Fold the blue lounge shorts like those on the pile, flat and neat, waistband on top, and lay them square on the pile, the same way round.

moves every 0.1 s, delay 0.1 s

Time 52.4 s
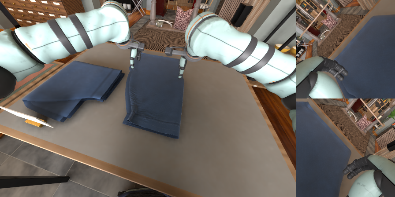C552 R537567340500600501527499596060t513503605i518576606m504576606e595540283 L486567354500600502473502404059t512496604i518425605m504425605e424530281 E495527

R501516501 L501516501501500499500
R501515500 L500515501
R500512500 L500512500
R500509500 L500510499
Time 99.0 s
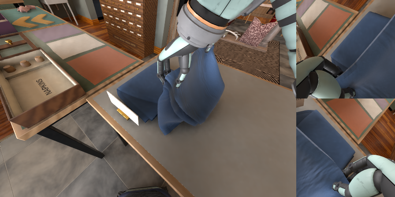C552 R549538334524595479428532561001t522535603i521551606m504546604e592531284 L517543295525595479572467438003t512467604i517451605m504451604e453488262 E495527

hold
B501501500
R499498498 B507507500
B517518500
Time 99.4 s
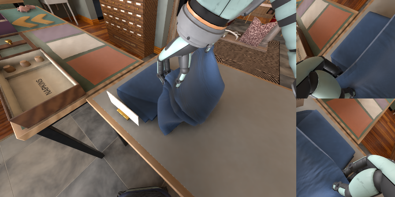C552 R549538334524595479428532561001t522535603i521551606m504546604e592531284 L517543295525595479572467439003t512467604i517451605m504451604e453488262 E495527

L495500502 B526527500
B530531501
B527529501
B518520500
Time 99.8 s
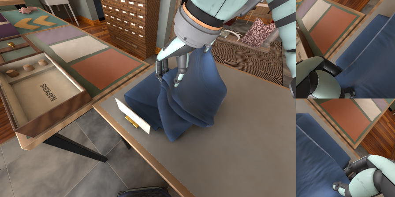C552 R548539335524594478428533561001t522535603i521551606m504546604e592531284 L516543296525594479572467439003t512467604i517451605m504451604e453488262 E495527

hold
hold
hold
hold
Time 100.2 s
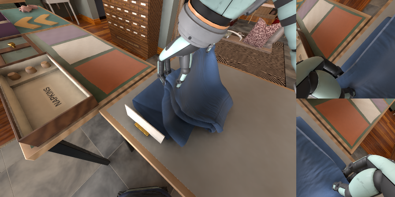C552 R549538334524595479428532561001t522535603i521551606m504546604e593531283 L517542295525595479572467438003t512467604i517451605m504451604e454488261 E495527

hold
hold
hold
hold
